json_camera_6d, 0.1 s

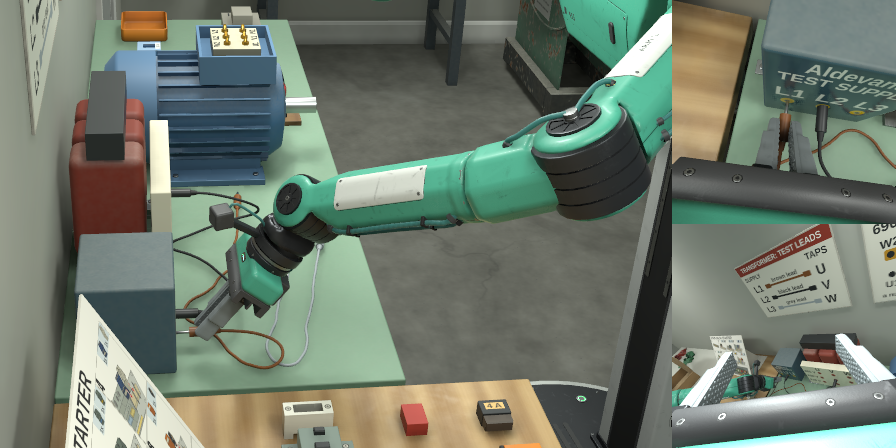R -16 -522 1594, -70 50 -50, -63 -12 77, 110. L -165 128 1424, -65 70 29, -15 -49 86, 11. Camera 871, 5 -87 -49
{"right": {"position": [-0.016, -0.522, 1.594], "rotation": [-0.326, -0.858, -0.398, -0.630, -0.116, 0.768], "gripper": 0.110}, "left": {"position": [-0.165, 0.128, 1.424], "rotation": [-0.747, -0.511, -0.425, -0.149, -0.494, 0.857], "gripper": 0.011}}

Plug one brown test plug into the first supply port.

{"right": {"position": [-0.016, -0.522, 1.594], "rotation": [-0.325, -0.858, -0.398, -0.631, -0.117, 0.767], "gripper": 0.110}, "left": {"position": [-0.172, 0.128, 1.422], "rotation": [-0.747, -0.512, -0.424, -0.148, -0.494, 0.857], "gripper": 0.000}}
